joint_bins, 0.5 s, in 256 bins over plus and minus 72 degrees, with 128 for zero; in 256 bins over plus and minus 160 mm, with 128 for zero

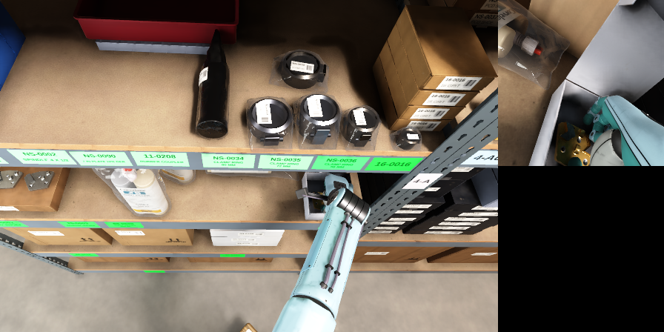R joints 83 11 8 96 12 37 -22, 460 -631 913, -1 0 -100, 49 -87 -1, 33, tips 15 13 109, 15 80 111, 6 43 74, -10 41 64, -21 40 58. Torso joints 331. Camera 400 -189 1766, 30 -37 -88, -71 -70 5

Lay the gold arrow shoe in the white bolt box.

128 127 127 125 127 132 129 121 128 127 129 128 128 129 128 128 128 128 127 129 129 127 130 128
